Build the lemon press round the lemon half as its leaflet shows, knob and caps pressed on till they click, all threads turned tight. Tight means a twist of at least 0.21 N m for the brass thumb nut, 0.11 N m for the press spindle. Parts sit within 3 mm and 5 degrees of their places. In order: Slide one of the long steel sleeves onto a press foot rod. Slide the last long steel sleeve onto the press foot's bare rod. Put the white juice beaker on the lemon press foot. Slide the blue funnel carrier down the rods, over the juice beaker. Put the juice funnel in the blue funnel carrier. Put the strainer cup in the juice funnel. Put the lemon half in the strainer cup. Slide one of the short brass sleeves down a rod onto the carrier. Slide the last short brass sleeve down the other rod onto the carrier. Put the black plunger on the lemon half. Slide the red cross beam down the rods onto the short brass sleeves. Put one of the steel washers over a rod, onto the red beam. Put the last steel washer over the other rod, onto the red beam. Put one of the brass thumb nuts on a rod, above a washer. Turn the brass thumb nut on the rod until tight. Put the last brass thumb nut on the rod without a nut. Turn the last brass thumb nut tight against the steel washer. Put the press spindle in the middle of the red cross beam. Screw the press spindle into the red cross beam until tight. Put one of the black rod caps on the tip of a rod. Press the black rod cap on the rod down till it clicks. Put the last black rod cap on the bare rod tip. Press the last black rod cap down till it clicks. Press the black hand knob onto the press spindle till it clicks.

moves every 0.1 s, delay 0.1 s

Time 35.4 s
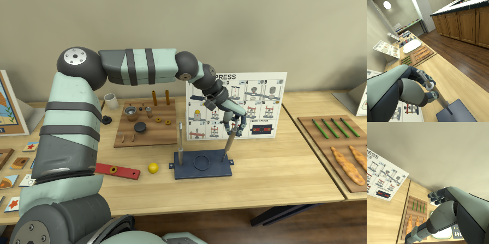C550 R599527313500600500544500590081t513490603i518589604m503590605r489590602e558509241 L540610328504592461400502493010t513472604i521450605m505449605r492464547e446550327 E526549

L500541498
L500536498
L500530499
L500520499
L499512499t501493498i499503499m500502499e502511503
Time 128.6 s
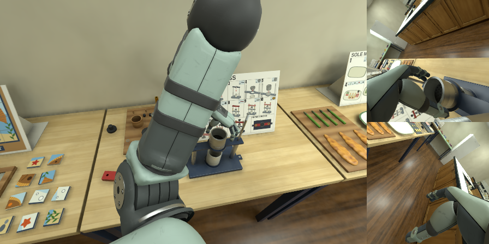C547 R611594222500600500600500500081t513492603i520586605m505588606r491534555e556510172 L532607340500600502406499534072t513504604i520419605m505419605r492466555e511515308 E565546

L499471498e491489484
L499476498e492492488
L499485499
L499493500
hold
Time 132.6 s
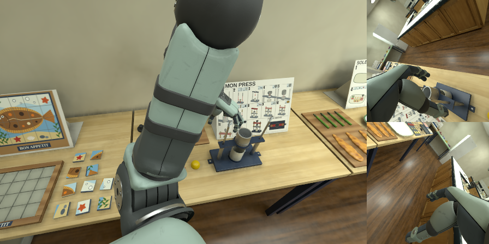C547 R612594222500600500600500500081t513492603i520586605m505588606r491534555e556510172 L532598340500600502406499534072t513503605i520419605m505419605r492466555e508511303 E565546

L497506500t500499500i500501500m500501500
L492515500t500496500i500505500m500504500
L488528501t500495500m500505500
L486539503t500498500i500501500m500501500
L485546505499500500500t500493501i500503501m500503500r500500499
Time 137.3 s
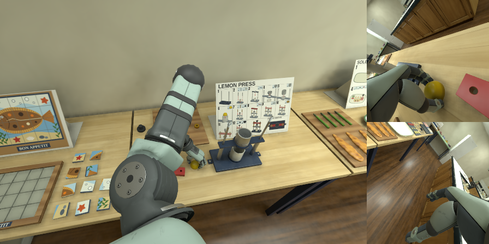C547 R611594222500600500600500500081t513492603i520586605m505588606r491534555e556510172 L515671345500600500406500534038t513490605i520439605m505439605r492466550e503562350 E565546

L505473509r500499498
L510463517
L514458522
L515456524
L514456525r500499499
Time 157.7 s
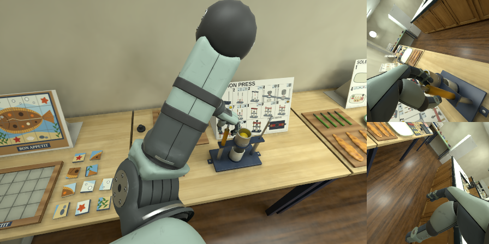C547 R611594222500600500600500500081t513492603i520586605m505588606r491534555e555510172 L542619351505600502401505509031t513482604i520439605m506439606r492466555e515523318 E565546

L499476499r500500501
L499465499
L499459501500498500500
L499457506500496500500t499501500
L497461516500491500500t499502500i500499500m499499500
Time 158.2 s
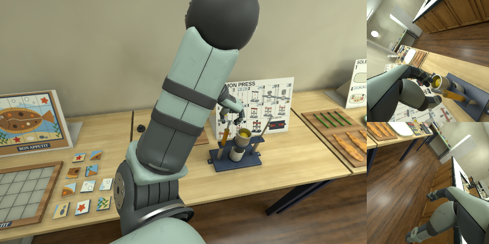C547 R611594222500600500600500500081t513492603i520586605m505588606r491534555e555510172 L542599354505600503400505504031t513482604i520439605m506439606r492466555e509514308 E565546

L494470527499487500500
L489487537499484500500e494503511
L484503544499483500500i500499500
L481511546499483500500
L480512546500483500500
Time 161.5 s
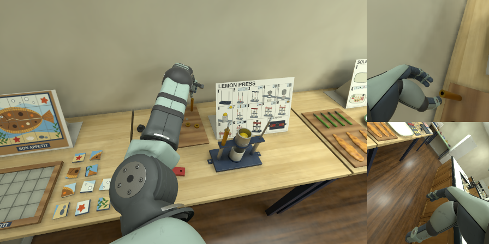C547 R611594222500600500600500500081t513492603i520586605m505588606r491534555e555510171 L514640441500600499465500406034t512484604i520437605m505438606r492466555e494567353 E565546

hold
L499505498
L499512498t500498500i500502500m500502500
L498517498t500495500i500505500m500504500
L499520498501500500500i500502499m500503499
L499518499t500499500i500501500m500501500
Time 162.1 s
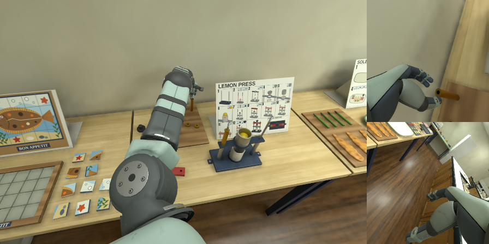C547 R611594222500600500600500500081t513492603i520586605m505588606r491534555e555510171 L514646441500600500466500406029t512481604i520440605m505440606r492466555e494572353 E565546

L499514498i500501500m500501500
L500506498t500497499i500503500m500502499
L500500498t500499500i500501500m500501500
Li500501500m500501500
L499499497t501496500i500502500m500502500r500500499
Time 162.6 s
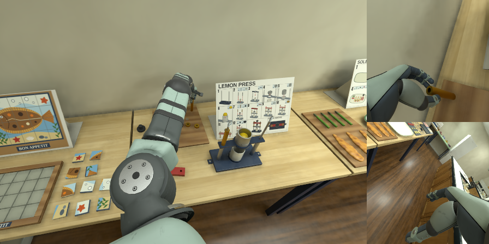C547 R611594222500600500600500500081t513492603i520586605m505588606r491534555e555510171 L514652441500600500465500406025t512479604i520442605m505442605r492466555e494576353 E565546

Lt500499500r500500501
Lt500496500i500505500m500505500r500500501
Lt500497500r500500501
Li500504500m500504500
Lt500497500i500505500m500505500
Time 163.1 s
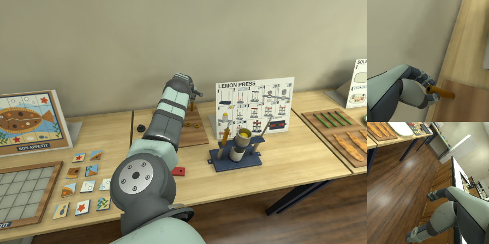C547 R611594222500600500600500500081t513492603i520586605m505588606r491534555e556510171 L514652441500600500465500406015t513475604i520447605m505447605r492466556e494576353 E565546

Lt500497500i500505500
Lt500501500i500505500m501505500
Li500505500m500499500
Lt500496499i500501499m500501499r500500499
Lt501489498i499501499m500502499r500500498
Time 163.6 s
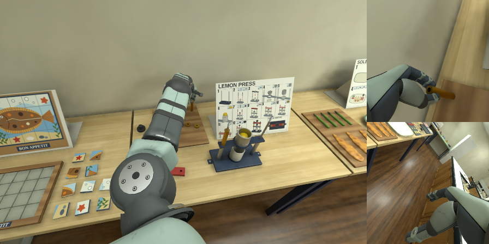C547 R611594222500600500600500500081t513492603i520586605m505588606r491534555e556510171 L514652441500600500465500406013t513477605i520452606m505450605r492466556e494576353 E565546

Lm500504499r500500497
Lt500493498m500503499
Lt500495499i500503499m500504498r500500498
Li500504499r500500498
Lr500500498
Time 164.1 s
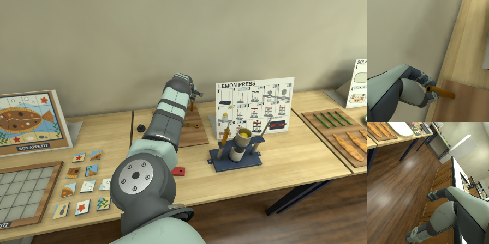C547 R611594222500600500600500500081t513492603i520586605m505588606r491534555e556510171 L514652441500600500465500406011t513474605i520451605m505450605r492466552e494576353 E565546

hold
L499497498t500493498i499502499r500500498
L499491498
L500483498t501492498r500499498
L502473494i500503499
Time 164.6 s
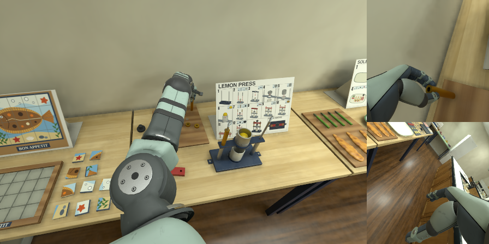C547 R611593222500600500600500500081t513492603i520586605m505588606r491534555e555510171 L514649441500600500466500406011t513474605i520451605m506450605r492466550e494573353 E565546

L503467489500501500500
L507463477500503500500t500492498i499504499m499505499r500499499
L510462466500505500500i499504499m499505498r500499498e519449482
L511461462500505500500e519451477
L512461462500505500500
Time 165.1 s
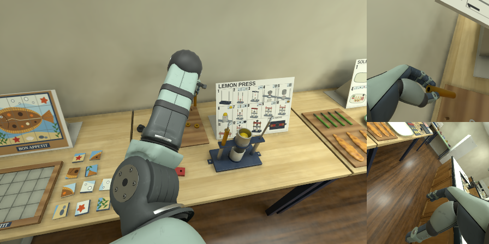C547 R611593222500600500600500500081t513492603i520586605m505588606r491534555e555510171 L518628426500600501459501409011t513474605i520451605m505450605r492464547e502547345 E565546

L515462462499506500500
L517463462499507500500
L521464463500508500500
L525465465500508501500
L528465465499508501500
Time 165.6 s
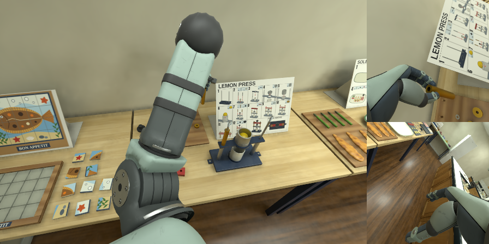C547 R611593222500600500600500500081t513492603i520586605m505588606r491534555e555510172 L528610408500600501448501415010t513474605i520451605m505450605r492464547e508527328 E565546

L530466466499509500500
L530467467499509500500
L530467468500509500500
L531467468500509500500
L531467468500509500500
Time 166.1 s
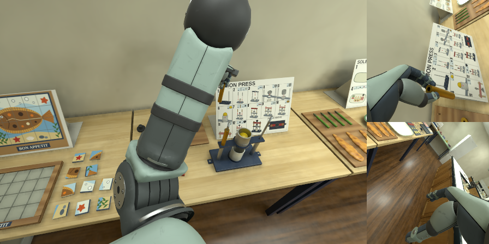C547 R611593222500600500600500500081t513492603i520586605m505588606r491534555e555510172 L545592391500600501434500425010t513474605i520451605m505450605r492464547e511516312 E565546

L531468467499508500500
L532470467499508500500
L535475467500507500500
L537481467500505500500
L540489467500504499500
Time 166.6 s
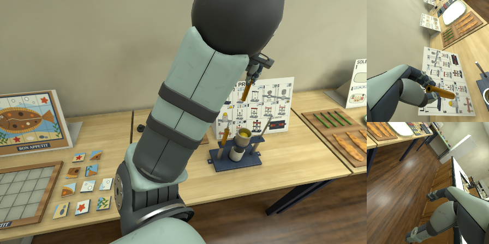C547 R611593222500600500600500500081t513492603i520586605m505588606r491534555e555510172 L567577371500600500424500435010t513474605i520451605m505450605r492464547e514512298 E565546

L542497467
L539502470
L534504474
L521508484
L508511493e512507497
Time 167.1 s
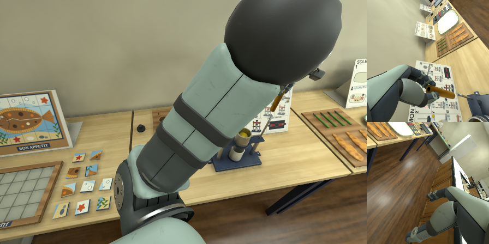C547 R611594222500600500600500500081t513492603i520586605m505588606r491534555e555510172 L583579359500600500423500436010t513474605i520451605m505450605r492464547e521515290 E565546

L500507498
L498501500
hold
hold
hold
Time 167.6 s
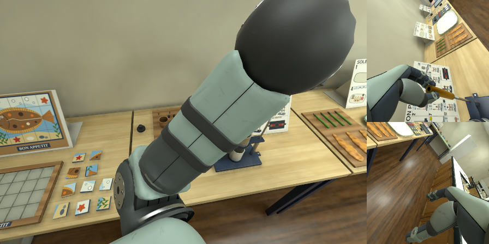C547 R611594222500600500600500500081t513492603i520586605m505588606r491534555e555510172 L584581359500600500423500436010t513474605i520451605m505450605r492464547e523516290 E565546

hold
L498500500
hold
hold
hold
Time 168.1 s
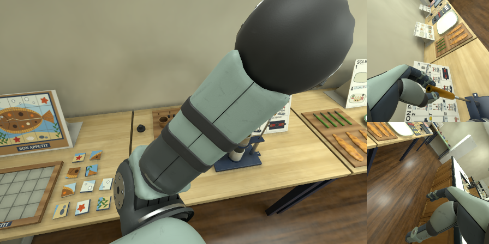C547 R611594222500600500600500500081t513492603i520586605m505588606r491534555e555510172 L584582359500600500423500436010t513474605i520451605m505450605r492464547e523516290 E565546

L498501500
L498502500501500501500
L498503500
L498504499
L499506499
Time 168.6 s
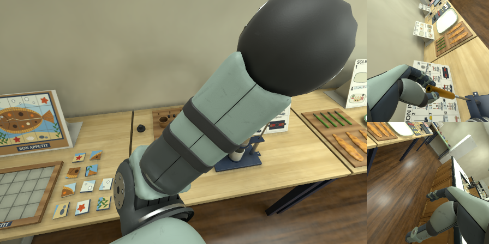C547 R611594222500600500600500500081t513492603i520586605m505588606r491534555e555510172 L583584359499600501423500436010t513474605i520451605m505450605r492464547e523517290 E565546

L499507499
Lm501503499r500499500
hold
hold
L499499500
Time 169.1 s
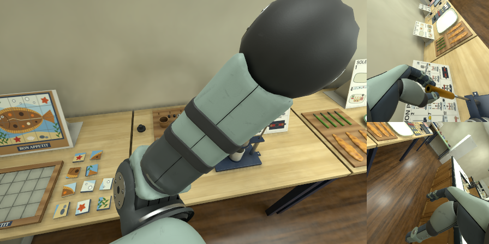C547 R611594222500600500600500500081t513492603i520586605m505588606r491534555e555510172 L584585359500600502423501436010t513474605i520451605m505451605r492463547e524517290 E565546

L499495500
L499491500
L499489499
hold
L498500499
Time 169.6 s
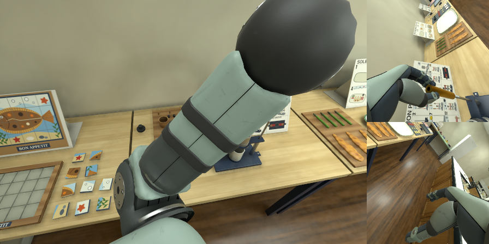C547 R611594222500600500600500500081t513492603i520586605m505588606r491534555e555510172 L583582359499600501423500436011t513474605i520451605m506450605r492463547e523516289 E565546

hold
hold
hold
hold
L498500498501500500500
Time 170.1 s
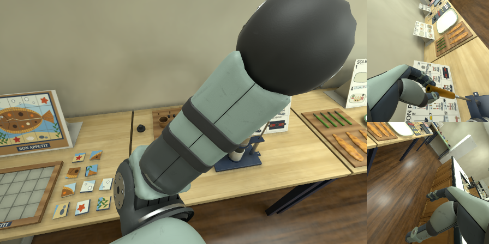C547 R611594222500600500600500500081t513492603i520586605m505588606r491534555e555510172 L583583359499600501423500436011t513474605i520451605m506450605r492463547e523516289 E565546

L499501498502500500500
L500502499t501491497
L499504499
L499506499
L499507500
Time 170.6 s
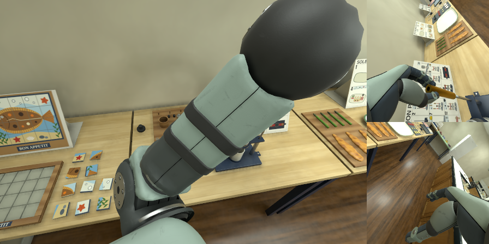C547 R611594222500600500600500500081t513492603i520586605m505588606r491534555e555510172 L584585359499600503423502436010t513473604i520451605m506450605r492463547e524517289 E565546

L498505499
hold
hold
hold
L499500500
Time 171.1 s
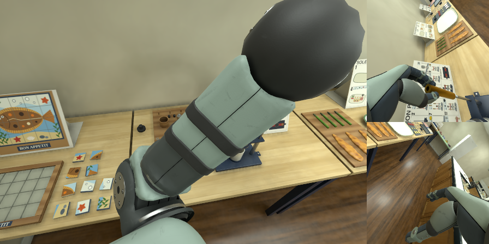C547 R611594222500600500600500500081t513492603i520586605m505588606r491534555e555510173 L584585359500600503423502436010t513473604i520451605m506450605r492463547e525517289 E565546

L499495500
L499492500
L498490500
hold
L498499499t502492498i499505498m499504498
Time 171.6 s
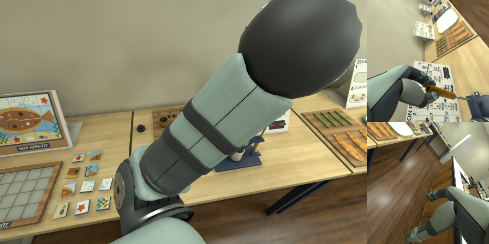C547 R611594222500600500600500500081t513492603i520586605m505588606r491534555e555510172 L584582359499600503423501436010t513473604i520451605m506450605r492463547e523516289 E565546

L499501499
hold
hold
hold
L498500499500500499500
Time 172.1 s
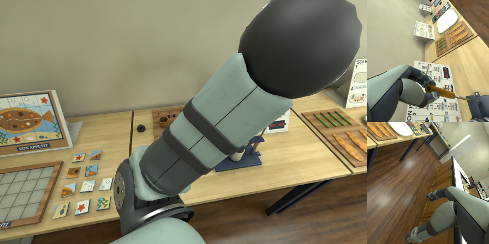C547 R611594222500600500600500500081t513492603i520586605m505588606r491534555e555510172 L584583359499600503423501436010t514473604i520451605m505450605r492463547e523517289 E565546

L498501499501500499500
L499502499
L499504499
L499507499
L499507499
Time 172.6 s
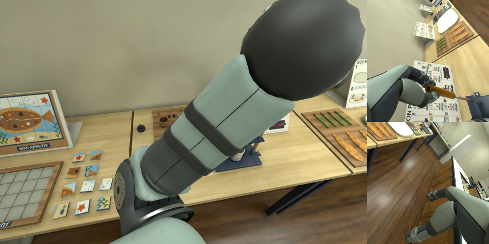C547 R611594222500600500600500500081t513492603i520586605m505588606r491534555e555510172 L584586359500600503424502436010t514473604i520451605m505450605r492463547e524517288 E565546

L498504499
hold
Lt500492498
hold
L499501500
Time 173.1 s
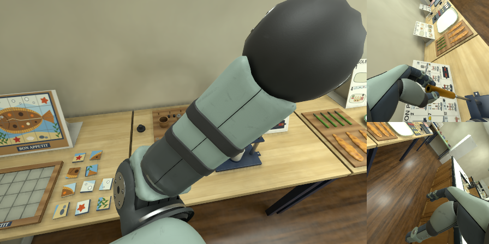C547 R611594222500600500600500500081t513492603i520586605m505588606r491534555e555510172 L583587359500600504424502436010t513473604i520451605m505450605r492463547e525517288 E565546

L500516500
L499532499
L499539499
L499539500
L499538500500500499500
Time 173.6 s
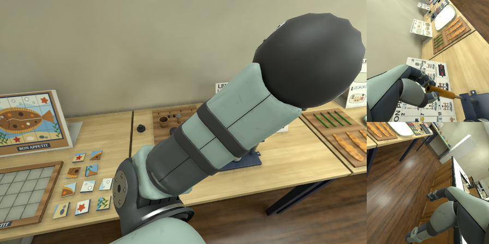C547 R611594222500600500600500500081t513492603i520586605m505588606r491534555e555510172 L584603359500600503423502436010t513473604i520451605m505450605r492463547e530523291 E565546

L498537499
L498530499
L499523500e512515505
L499516500
L499509499t500494498i499503499m500503499
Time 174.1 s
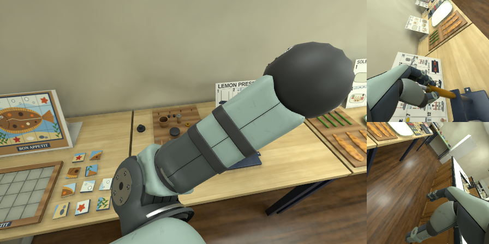C547 R611594222500600500600500500081t513492603i520586605m505588606r491534555e555510172 L584619359500600503423502436010t513473604i520451605m505450605r492463547e536530294 E565546

L499504499t500498500i500501500m500501500
Lt500501500i500499500m500499500
hold
Lt500501500i500499500m500499500
Lt500501500i500499500m500499500
Lt500503500i500497500m500497500
L499500499t500507500i500491500m500491500r500501502
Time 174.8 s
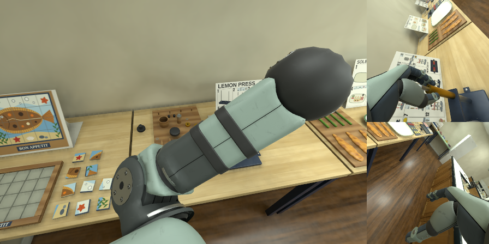C547 R611594222500600500600500500081t513492603i520586605m505588606r491534555e555510172 L584620359501600503423503436014t513476605i520449605m505449605r492463547e537530295 E565546

Lt500508500i500490500m500491500r500502505
Lt500505500r500502505
Lr500502506
L499498500r500501504
L499492500m501499500
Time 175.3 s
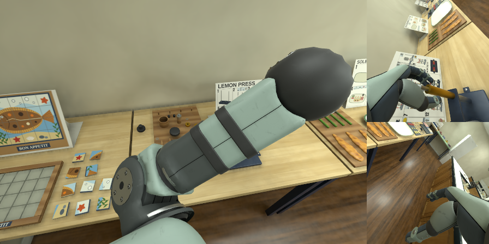C547 R611594222500600500600500500081t513492603i520586605m505588606r491534555e555510172 L584620359500600503423503436031t512483604i520439605m505439605r492466553e537530295 E565546

L499483500
L498470499
L497461501t500501500i499498500m500499500
L491461513500499500500t500503500i499496500m500497500e482483507
L483467526500498500500
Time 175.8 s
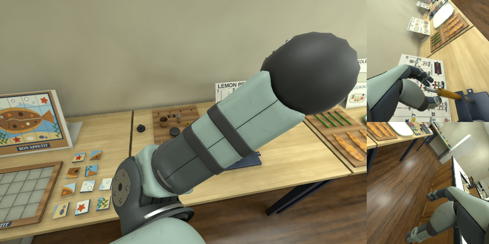C547 R611594222500600500600500500081t513492603i520586605m505588606r491534555e555510172 L582604362501600504424503435033t512483604i520437605m506438605r492466555e530523294 E565546

L478474537499497500500i500498500
L474479543499497500500
L470482542500496500500
L465487539500495500500
L459495532500493500500
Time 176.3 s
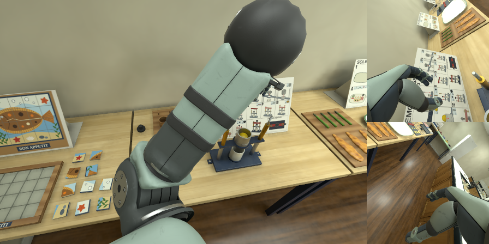C547 R611594222500600500600500500081t513492603i520586605m505588606r491534555e555510172 L570594381500600503428502431037t512485604i520435605m506436605r492466555e520520307 E565546

L454503525500492500500
L451510518500492500500
L450517512500491500500
L450520509500491500500
L451520507500491500500
